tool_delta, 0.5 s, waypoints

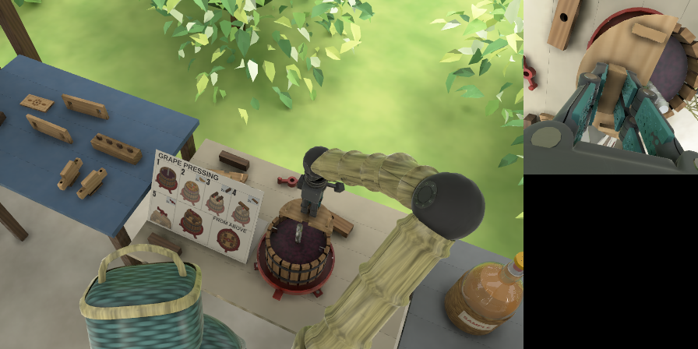R 157 1180 731, 0 100 0, -42 0 -91, 20. Base. Camera 2207, 0 81 59, 100 0 0

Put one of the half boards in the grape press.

R495500538501499500480 B500500500
